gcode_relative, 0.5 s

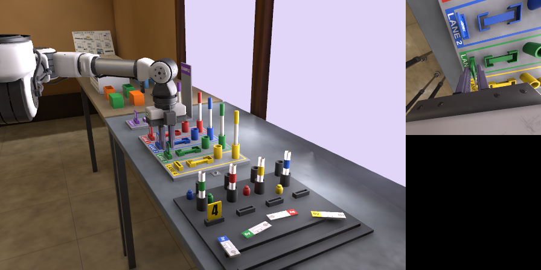R 643 61 854, 0 0 -100, 97 -23 0, 15. Base. Camera 147 -703 1239, 60 72 -36, 77 -64 -1

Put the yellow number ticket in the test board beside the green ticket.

G91 G1 X0.0 Y0.0 Z15.0 A0.0 B0.0 C0.0 S19.7
